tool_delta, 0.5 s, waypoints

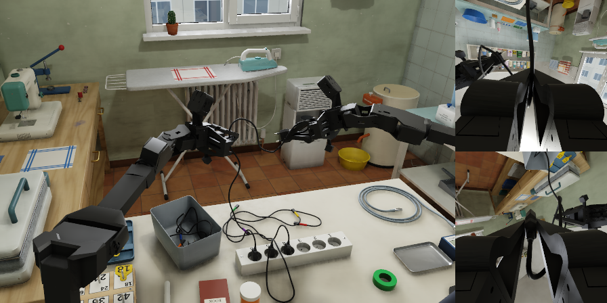R 161 412 835, -80 43 41, -53 -22 -82, 13. L 22 416 837, 75 19 64, -66 5 75, 0. Camera 789, 0 48 87, 100 -1 0

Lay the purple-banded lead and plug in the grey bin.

R562531599511531549490 L393494472491496501500
